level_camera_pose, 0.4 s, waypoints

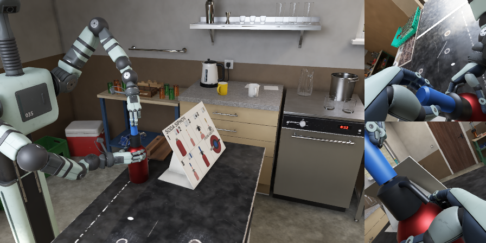R -230 629 1127, 41 14 90, 91 1 -42, 74, tips 14 -2 105, 20 81 105, 5 89 105, -9 92 102. L -225 493 1132, -1 100 0, -29 0 96, 22, tips 11 -21 104, 20 -56 105, 5 -56 104, -9 -36 47. Base. Camera 788, -1 40 92, 100 2 0
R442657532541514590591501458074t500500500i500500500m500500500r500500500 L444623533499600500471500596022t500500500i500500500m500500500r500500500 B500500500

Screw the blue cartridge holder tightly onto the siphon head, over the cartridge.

R443659532541515590591501458059t492534497i497487501m500489501r501490503 L444623533499600500552501586007t504482494i499511497m500505498r500501500
